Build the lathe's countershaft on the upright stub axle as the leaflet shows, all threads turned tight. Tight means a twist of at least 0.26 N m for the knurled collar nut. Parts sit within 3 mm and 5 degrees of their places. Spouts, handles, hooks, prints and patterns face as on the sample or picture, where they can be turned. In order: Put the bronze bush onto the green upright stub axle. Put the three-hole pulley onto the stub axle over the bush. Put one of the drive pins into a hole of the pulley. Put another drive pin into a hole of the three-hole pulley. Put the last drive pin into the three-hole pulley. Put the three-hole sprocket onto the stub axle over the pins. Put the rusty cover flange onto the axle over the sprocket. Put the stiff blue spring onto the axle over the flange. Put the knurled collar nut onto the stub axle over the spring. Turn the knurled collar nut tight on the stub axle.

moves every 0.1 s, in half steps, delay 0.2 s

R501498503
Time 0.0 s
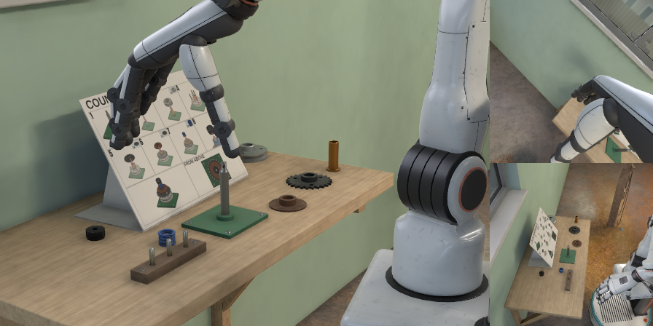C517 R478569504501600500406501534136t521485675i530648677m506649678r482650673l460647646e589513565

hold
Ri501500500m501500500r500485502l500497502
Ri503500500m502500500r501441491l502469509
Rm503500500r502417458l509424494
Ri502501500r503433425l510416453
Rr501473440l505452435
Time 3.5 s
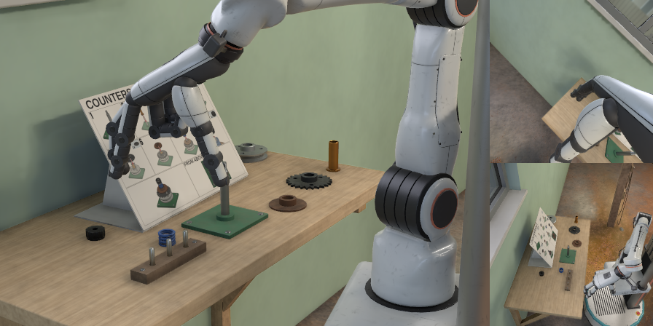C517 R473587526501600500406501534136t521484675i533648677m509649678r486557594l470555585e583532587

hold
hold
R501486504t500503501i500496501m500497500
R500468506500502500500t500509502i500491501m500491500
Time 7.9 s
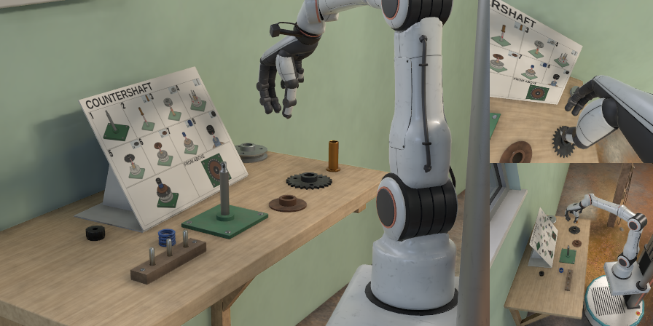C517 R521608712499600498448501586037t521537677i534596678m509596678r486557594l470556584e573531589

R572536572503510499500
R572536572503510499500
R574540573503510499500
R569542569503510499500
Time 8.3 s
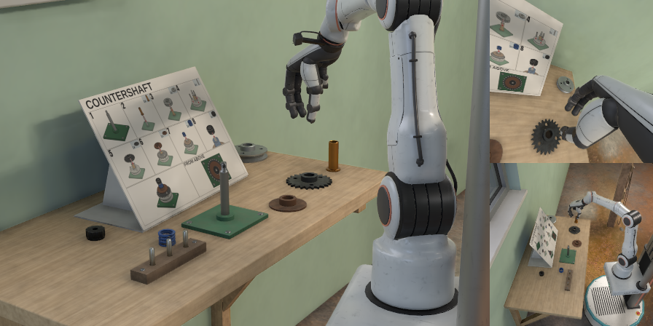C517 R536615729499600498455501589037t521537677i534596678m509596678r486557594l470556584e572534602

R561544562503510499500
R551546552503510499500
R535538534
R517528517503504499500
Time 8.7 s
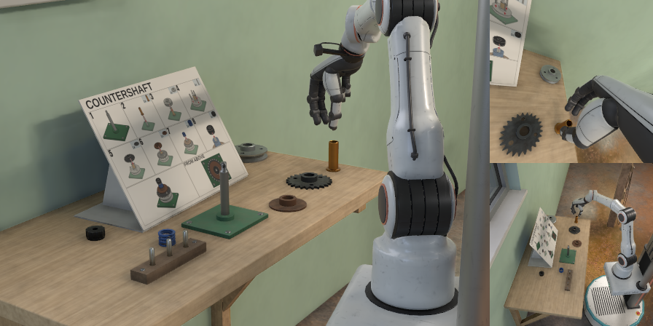C517 R553626746499600498462501592037t521537677i534596678m509596678r486557594l470556584e575540619

R503512503
hold
hold
R499500497500500500500
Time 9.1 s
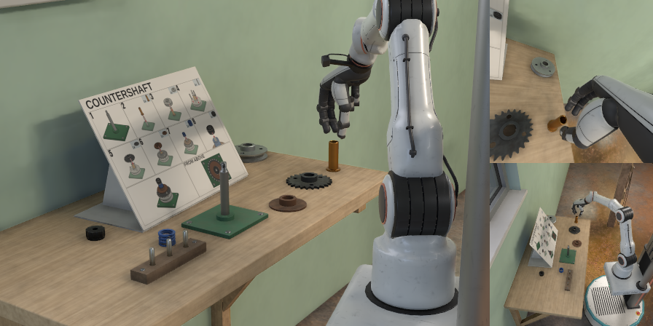C517 R556631750500600499464501593037t521537677i534596678m509596678r486557594l470556584e575541621

hold
R498502499
R498508499
R497520501
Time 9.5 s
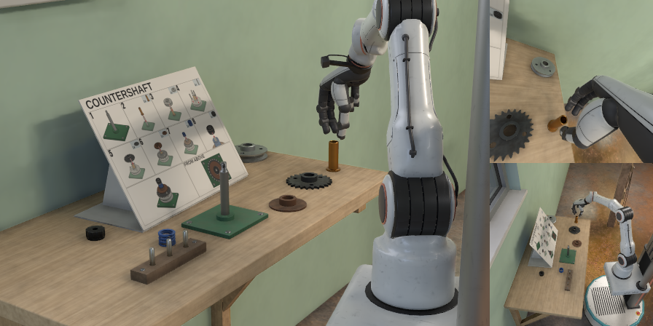C517 R556632750500600499464501593037t521537677i534596678m509596678r486557594l470556584e575541621

R495532502
R495534502
R496532501
R498522499
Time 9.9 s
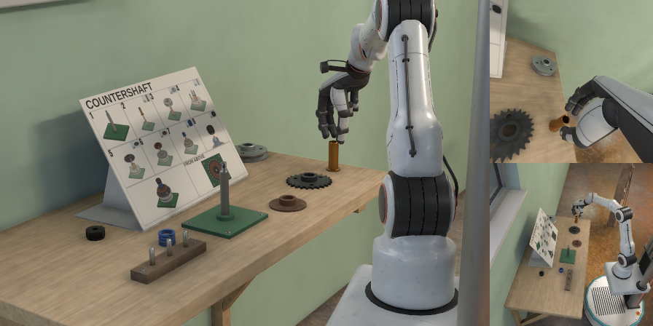C517 R555637751500600499464501593037t521537677i534596678m509596678r486557594l470556584e575542624

R501514498
hold
R499500497
hold
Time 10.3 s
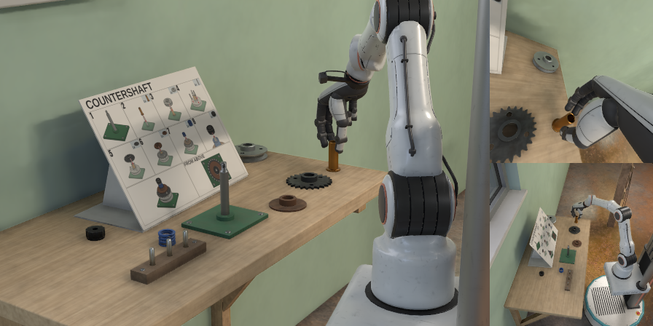C517 R555642751500600499464501593037t521537677i534596678m509596678r486557594l470556584e575543625

hold
R501498498
hold
hold
R499496496
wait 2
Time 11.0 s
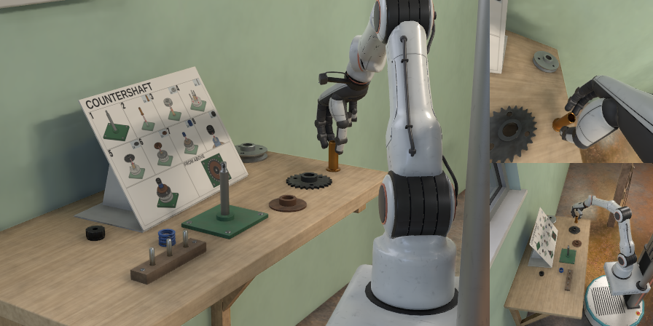C517 R555642751500600499464501593037t521537677i534596678m509596678r486557594l470556584e575543624

hold
R501500498t500505500i500497500m500498500
Rt500511500i500491500m500492500
R501500498t500512500i500488500m500488500
Rt500506500i500494500m500490500
Rt500500499i500499500m500499500
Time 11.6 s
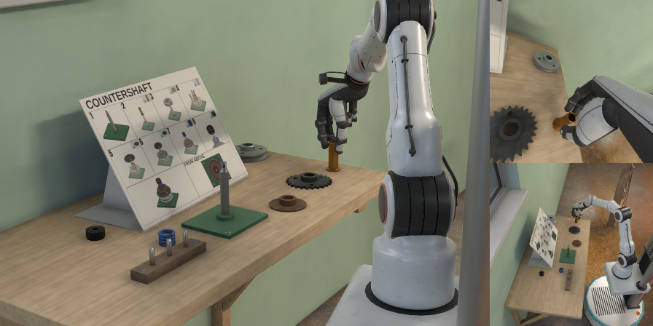C517 R555642751500600499464501593029t521542677i534592678m509593678r486557594l470556584e575543624

Rt501509497i499496498m500498498r500500498l500500499
Rt502517495i499492498m500495497r500500496l500500496
Rt502523493i498490497m500491496r500500496l501500496
Rt502521493r500500496l501501496
